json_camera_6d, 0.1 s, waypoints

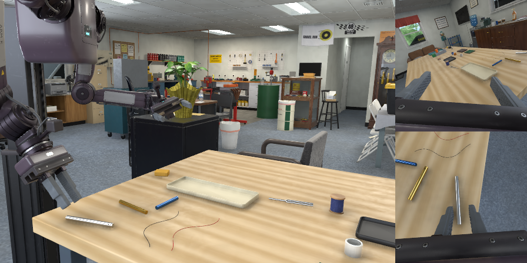R -282 150 709, 57 82 -3, -30 17 -94, 28. L -82 -73 1202, 46 24 -86, -84 43 -33, 110. Camera 334, 1 -98 -18
{"right": {"position": [-0.282, 0.150, 0.709], "rotation": [0.768, -0.541, -0.342, -0.296, 0.174, -0.939], "gripper": 0.028}, "left": {"position": [-0.082, -0.073, 1.202], "rotation": [-0.292, -0.870, -0.398, -0.838, 0.433, -0.331], "gripper": 0.110}}

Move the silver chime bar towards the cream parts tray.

{"right": {"position": [-0.277, 0.165, 0.716], "rotation": [0.768, -0.545, -0.335, -0.286, 0.175, -0.942], "gripper": 0.028}, "left": {"position": [-0.081, -0.073, 1.202], "rotation": [-0.292, -0.870, -0.397, -0.838, 0.433, -0.332], "gripper": 0.110}}
